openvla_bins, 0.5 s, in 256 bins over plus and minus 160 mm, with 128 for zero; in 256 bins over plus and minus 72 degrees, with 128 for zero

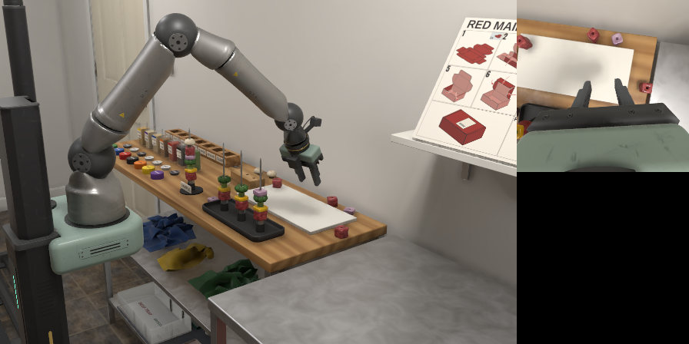R 146 20 1593, 30 73 61, 75 22 -62, 43. Base. Camera 1532, 0 -95 -31

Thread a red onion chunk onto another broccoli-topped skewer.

206 157 183 135 113 118 101 128 128 128
